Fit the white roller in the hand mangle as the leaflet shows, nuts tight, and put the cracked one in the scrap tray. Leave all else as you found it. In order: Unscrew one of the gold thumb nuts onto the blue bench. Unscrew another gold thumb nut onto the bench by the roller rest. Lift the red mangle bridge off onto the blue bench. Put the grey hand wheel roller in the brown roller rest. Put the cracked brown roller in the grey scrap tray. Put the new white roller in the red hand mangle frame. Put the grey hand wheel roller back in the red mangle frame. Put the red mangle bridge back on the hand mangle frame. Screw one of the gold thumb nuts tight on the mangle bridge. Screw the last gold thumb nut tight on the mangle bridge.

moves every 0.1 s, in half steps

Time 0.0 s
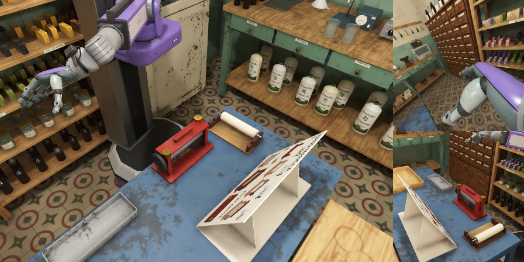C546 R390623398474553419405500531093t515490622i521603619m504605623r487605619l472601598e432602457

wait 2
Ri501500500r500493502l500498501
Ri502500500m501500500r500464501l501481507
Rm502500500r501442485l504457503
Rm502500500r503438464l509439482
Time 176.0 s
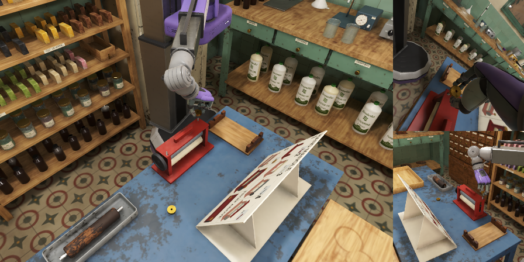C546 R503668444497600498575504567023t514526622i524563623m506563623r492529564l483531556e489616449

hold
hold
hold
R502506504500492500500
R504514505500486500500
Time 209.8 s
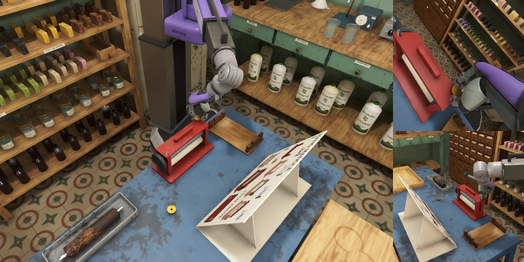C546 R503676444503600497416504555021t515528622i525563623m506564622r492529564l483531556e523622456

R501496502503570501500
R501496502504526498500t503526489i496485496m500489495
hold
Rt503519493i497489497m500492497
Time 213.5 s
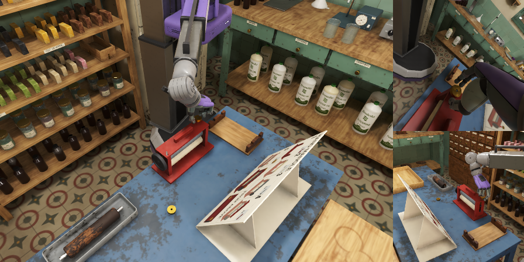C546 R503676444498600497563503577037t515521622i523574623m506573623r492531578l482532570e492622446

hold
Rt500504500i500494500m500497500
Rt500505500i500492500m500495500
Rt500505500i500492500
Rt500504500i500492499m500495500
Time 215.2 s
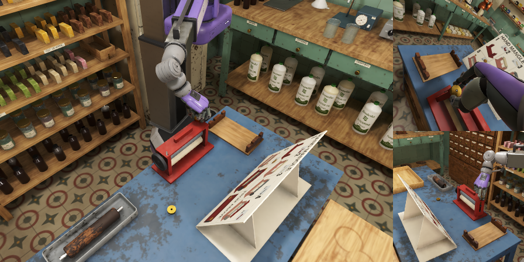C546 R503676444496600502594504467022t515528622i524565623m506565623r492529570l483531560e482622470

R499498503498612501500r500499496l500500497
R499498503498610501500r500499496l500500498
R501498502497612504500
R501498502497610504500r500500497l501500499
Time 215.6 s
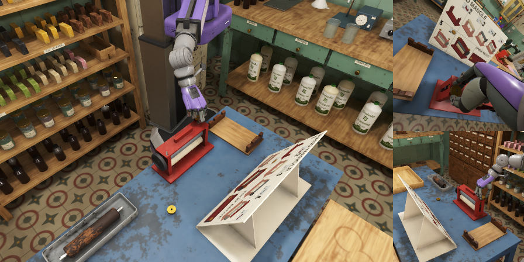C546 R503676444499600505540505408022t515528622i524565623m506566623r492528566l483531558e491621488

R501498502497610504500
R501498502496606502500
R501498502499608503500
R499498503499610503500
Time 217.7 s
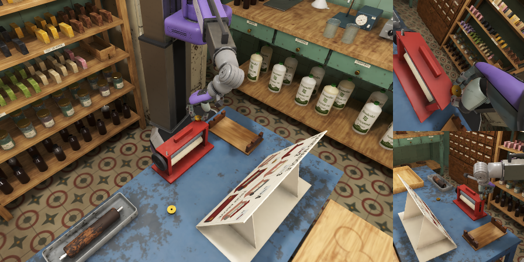C546 R503676444502600499407503536021t513528622i525564623m505565623r492529564l483531557e526622463

R501498502500548500500
R501498502500556500500
R498498501500540500500t511524491i496483496r500500498
R497498499500518500500
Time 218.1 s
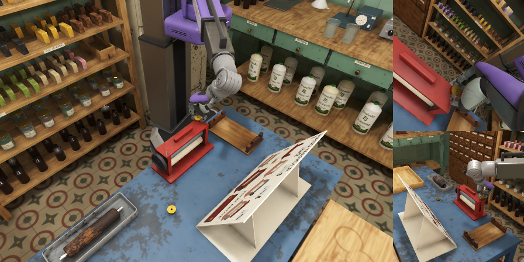C546 R503676444502600498422503562021t517528622i525564623m505564622r492529564l483531557e523622456

hold
R501498502t506524491i497486496
Rt505520493i497489497m500492497r500500499
Rt502508498i499496499m500497499
Rt500499500i500501500m500501500r499500500l500500499
Rr499500500l499500500
Rm500501500r500500499l500500501
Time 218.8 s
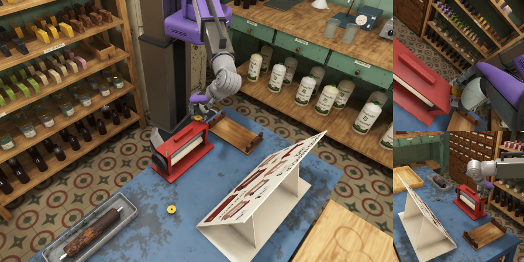C546 R503675444502600498422503563024t516526622i525565623m505566622r492529564l482531556e523622455

Rt501500500i499500500m500501500r501500500l501500501
Rt501498500i500502500m500502500l501500500
Rt500494500i499507500m500506500r500500503l501500503
R501496502499498498500t499492499i499512499m501509500r499501506l500499505
R501480502499492498500t499495499i499509499m501507500l500501507
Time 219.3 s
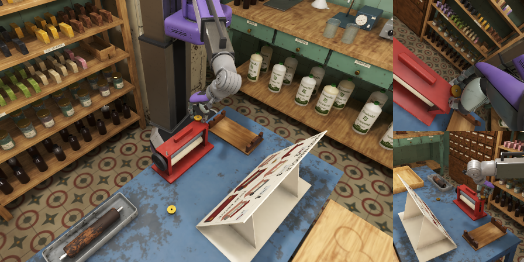C546 R503675444502600498422503562035t516521622i524572623m505572623r492529567l483530559e523622455

R499460498500482500500t499498500i500503500m501503500l500501505
R491446480500460500500t499501500r500502505l500502508
R482440456500436500500r500502505
R470456426500418500500r500501503
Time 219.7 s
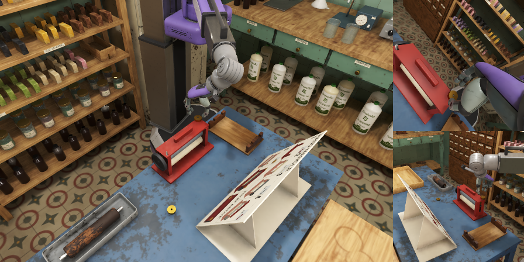C546 R501665439503600499407504538040t515520622i524575623m506575623r492531574l482532567e523613458

R461478403500408500500r499500503l500501503
R456488391498400501500
R456490391498400501500r500500502l500501502
R456488391496400502500
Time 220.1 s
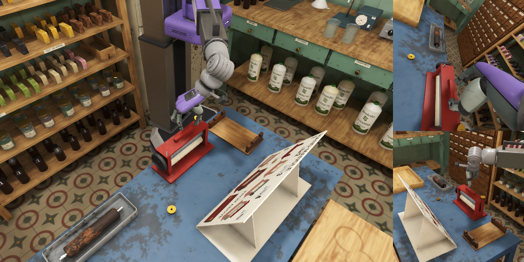C546 R493662417503600503405504469040t515520622i524575623m506575623r491531578l482532569e515610453

R455488389496400500500
R456488391497402499500
R456492397497404499500
R464502413495416498500
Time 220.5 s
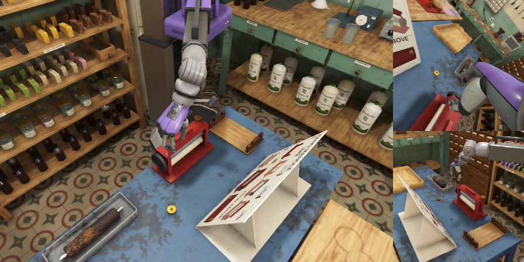C546 R484660394501600506449506414040t515520622i524575623m506575623r492531578l482533570e496608442

R471512434495432498500
R482520462495454498500
R491524486497474499500
R499518498497488499500
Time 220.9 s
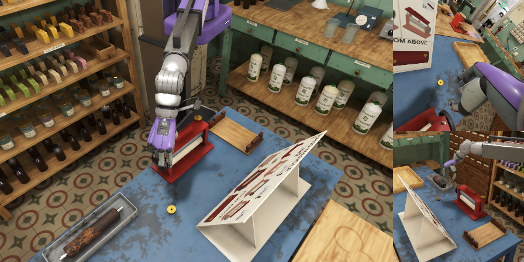C546 R480664385500600504484504401040t515520622i524575623m506575623r492531578l482533570e484612436

R500508500497494499500
hold
hold
hold
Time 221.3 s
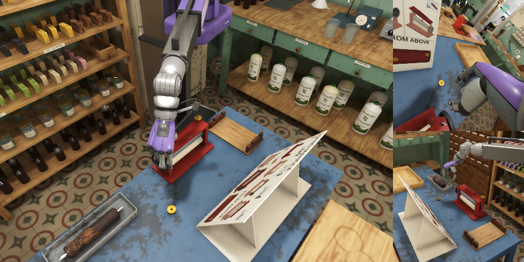C546 R479665384500600503486503401040t515520622i524575623m506575623r492531578l482533570e483613436

B502497500
B509488500
B518475500
B523466500
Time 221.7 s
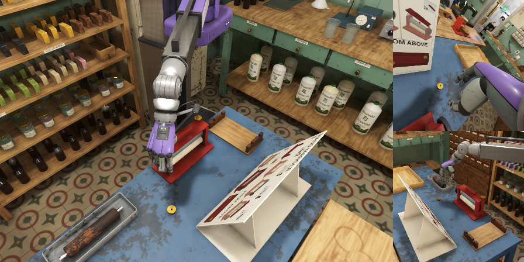C546 R480664379500600503486503401040t515520622i524575623m506575623r492531578l482533570e484613429

B524464500
B520470500
B512483500
hold
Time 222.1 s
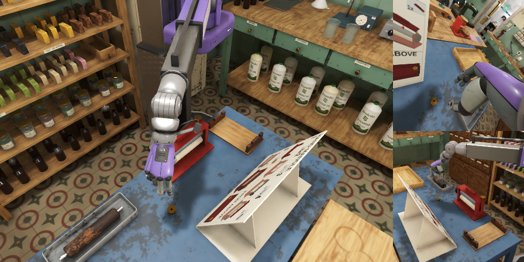C546 R480666362500600504486504401040t515520622i524575623m506575623r492531578l482533570e484613414

hold
hold
hold
hold
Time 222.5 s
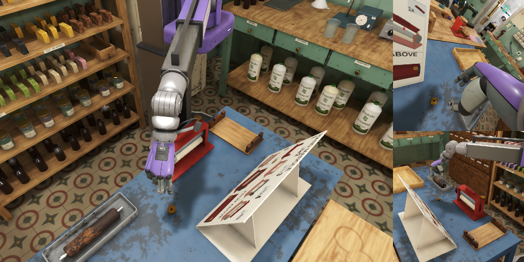C546 R480665363500600503486503401040t515520622i524575623m506575623r492531578l482533570e484613414

hold
hold
R501500502
R501508502
R502540504
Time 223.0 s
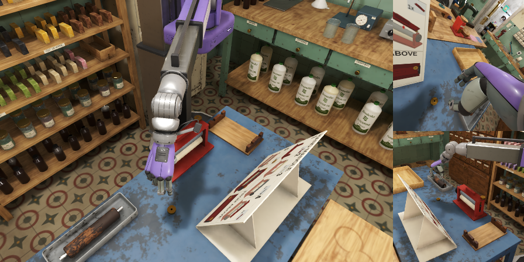C546 R480667363500600503486503401040t515520622i524575623m506575623r492531578l482533570e484614414

R502572504
R501592502
R499596503
R500584504
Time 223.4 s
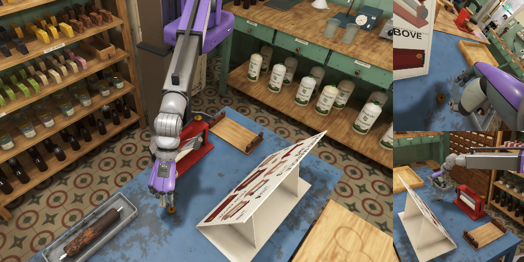C546 R480687363500600504486504401040t515520622i524575623m506575623r492531578l482533570e484630414

R502566504
R501544502
R501526502
R501512502
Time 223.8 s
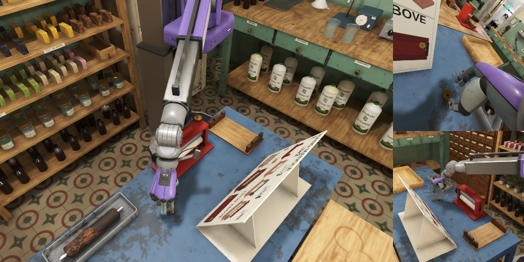C546 R480696364500600504486503401040t515520622i524575623m506575623r492531578l482533570e484639414

R501504502
hold
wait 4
R501496502
hold
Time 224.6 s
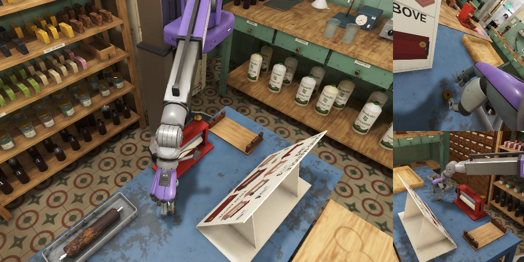C546 R480696364500600503486503401040t515520622i524575623m506575623r492531578l482533570e484640414

hold
hold
R501514502
R501530502
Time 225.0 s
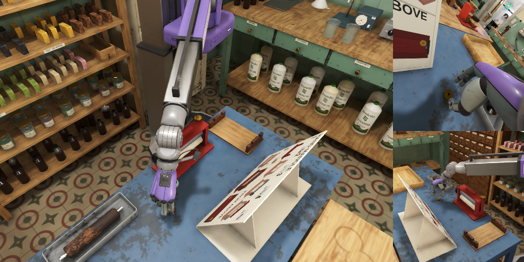C546 R480698364500600503486503401040t515520622i524575623m506575623r492531578l482533570e484641414

R501538502
R502538504
R502532504499500498500
R501522502
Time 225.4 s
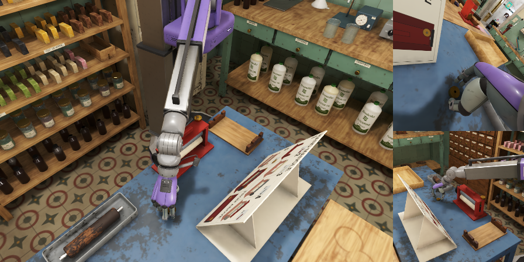C546 R481706364501600503486503401040t515520622i524575623m506575623r492531578l482533570e484648414

R501512502500500500500
R501504502
R501500502
hold
hold
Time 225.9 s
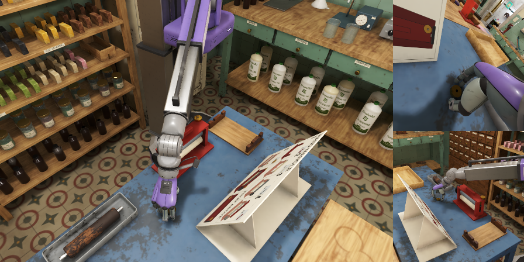C546 R481707364501600503486503401040t515520622i524575623m506575623r492531578l482533570e484650414

hold
Rt500503500i500494499m500497500
Rt500504500i500493499m500496500
Rt500504500i500494500m500496500
Rt500504500m500496500
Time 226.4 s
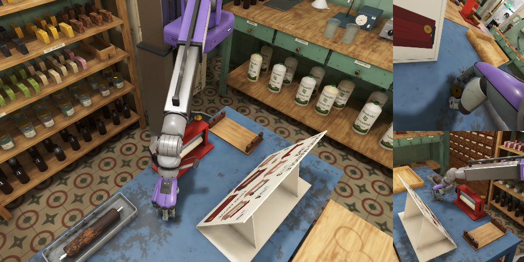C546 R481707364501600503486503401031t515524622i524569623m506571623r492531578l482533570e484650414

Rt500503500i500498500m500496500
Rt500503500i500495500m500496500
Rt500504500m500496500
Ri500496500m500496500
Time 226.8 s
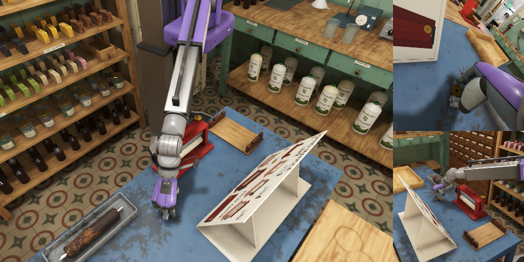C546 R481707364501600503486503401025t515526622i524565623m506567623r492531578l482533570e484650414

Rt500499500i499501500m500496500
Rt500505498i499496499m500499499r500500499
Rt501511497i499494499m500496498r500499496l501499497
Rt501512497m500497498
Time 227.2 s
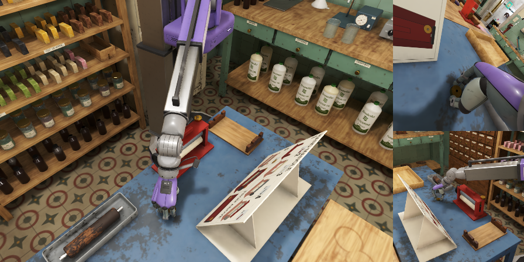C546 R481707364501600503486503401023t515527622i524565623m506566622r492531577l482532569e484650414

R501488502500498500500m500496499r500499496l502499496
R501470502500494500500i499494499r500499496l502500496
R500450509500478500500r500499496l502500496
R499432521500454500500m500495498r500499496l501499496
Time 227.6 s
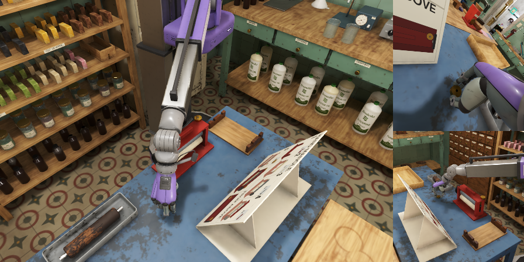C546 R480700365500600504498504400023t515528622i524565623m506566623r492530573l484532563e482645415

R497428537500430500500t501511497i499493498r500499496l500499496
R495434551500416500500t501512497m500494498r500499496l500499496
R494438558499408498500t501514496i498492498r500499496l500500497
R492440559501406497500r500499496l500500497
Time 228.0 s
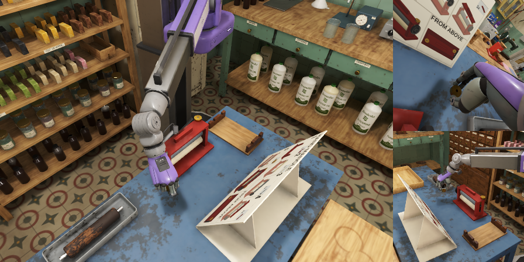C546 R479687376497600502556503417022t515528622i524565623m506566623r492528568l483531559e470633419

R492440559501406497500m500493498r500500496
R494438558502406499500i499491498
R494440558502406499500
R494440558502406499500r500500497
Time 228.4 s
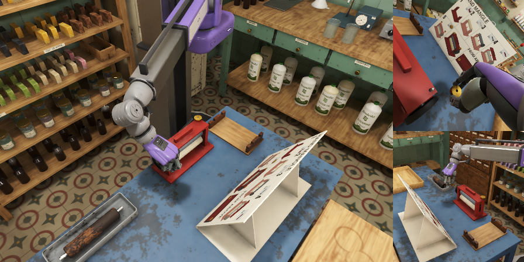C546 R478674388496600500596504472022t515528622i524564623m507565623r492528566l483531557e460622417

R492442559502408499500
R494444558504410498500
R494456549504418500500
R495478537503430501500
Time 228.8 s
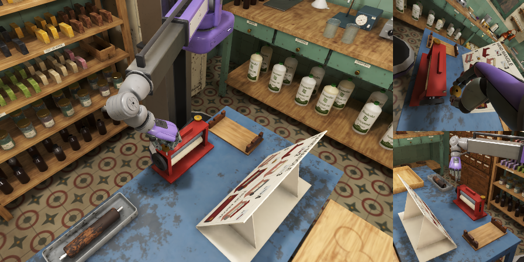C546 R476664398497600497594504533022t515528622i524564623m507565623r492528564l483531557e460613412

R498500525503450501500t502514495m499493497
R501514513503468501500
R502516504503484501500
R501510502
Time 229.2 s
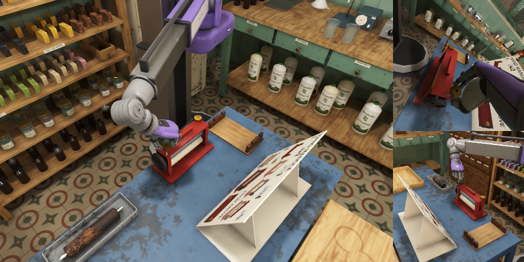C546 R476667401497600498585504552022t515528621i524564623m506565622r492528564l483531557e462615409

R501502502502498499500
hold
R501498502
hold
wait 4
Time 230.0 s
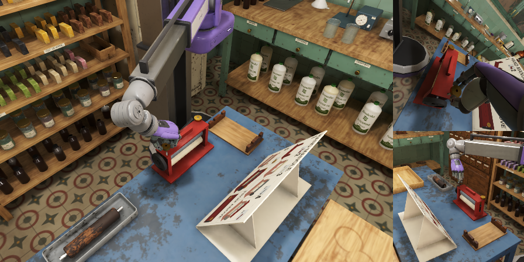C546 R476668401497600498585503552022t515528621i524564623m506565622r492528564l483531557e462615408

R502506504498492501500
R502516504498486501500
R501518502500486500500
R501516502500488500500
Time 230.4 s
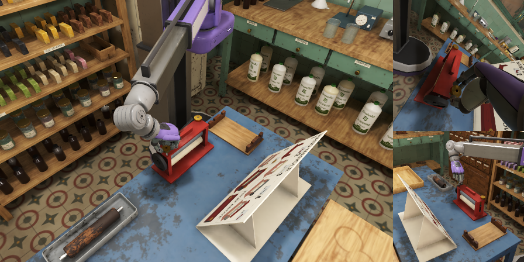C546 R476671401497600498580503560022t515528621i524564623m506565622r492528564l483531557e463618407

R501512502
R501508502
R501504502
hold
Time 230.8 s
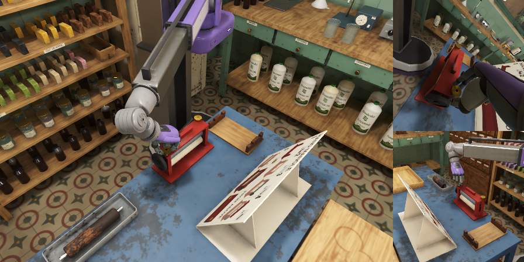C546 R476673401497600498579504561022t515528621i524564623m506565622r492528564l483531557e464620407

hold
R501498502
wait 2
R501502502500502500500
R501506502500504500500
R501508502500506500500
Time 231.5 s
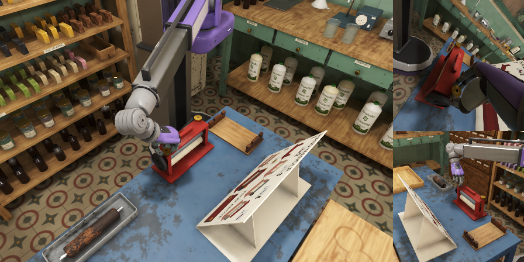C546 R476674401497600498580503559022t515528621i524564623m506565622r492528564l483531557e464621407

R501506502500510500500
R501502502500516500500
R501500502500524500500
R501500502500540500500
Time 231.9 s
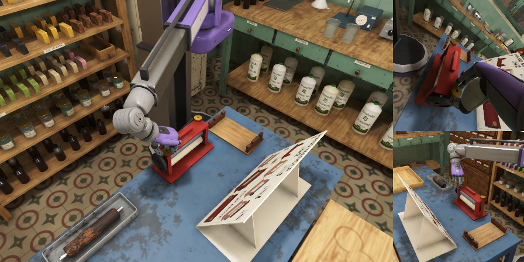C546 R476675401497600499588503547022t515527621i524564623m506565622r492528564l483531557e462622409

R501500502498558501500
R503500501498582501500t504514496i498492498
R503500501500600500500
R500500500500608500500
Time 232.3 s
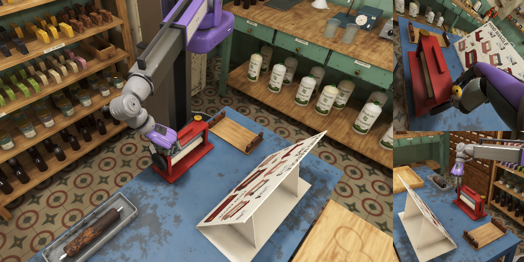C546 R476675401496600501599504486022t515527621i524564623m506565622r492528564l483531557e458622422

R500500500498608501500
R501500502498610501500
R501500502498610501500
R499500503498608501500
